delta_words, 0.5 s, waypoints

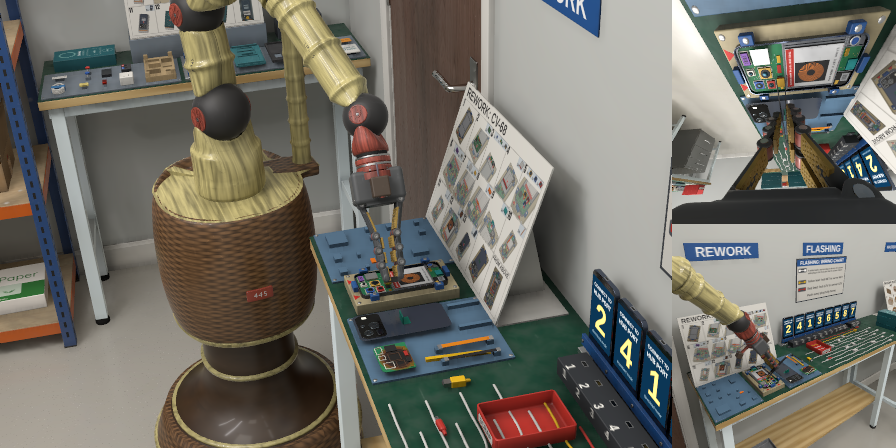R 38 902 1480, 11 84 -53, 99 -2 16, 9. Base. Camera 1782, -3 48 88, 100 7 0

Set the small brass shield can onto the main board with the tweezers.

R left 1 down 4 tipleft 1 close 1 B500499500
